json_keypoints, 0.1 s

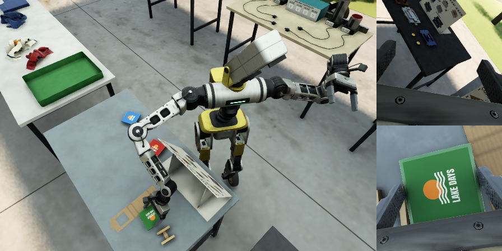R 455 -487 71, 24 -51 -83, -90 -43 0, 99. L 309 359 557, 91 -29 -29, -18 -92 36, 110. Base. Camera 838 -361 1256, -60 10 -79, 17 99 0
{"right": {"points": [427.1, -426.3, 170.4, 509.2, -461.7, 70.7, 401.8, -512.4, 71.0]}, "left": {"points": [199.4, 393.9, 591.8, 297.2, 299.5, 580.1, 320.3, 418.6, 533.6]}, "base": [0.0, 0.0, 0.000]}

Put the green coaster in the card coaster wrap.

{"right": {"points": [427.3, -428.2, 170.4, 497.2, -478.1, 70.7, 393.3, -507.5, 71.0]}, "left": {"points": [199.4, 394.0, 592.0, 297.2, 299.6, 580.4, 320.3, 418.7, 533.8]}, "base": [-0.1, 0.0, 0.000]}
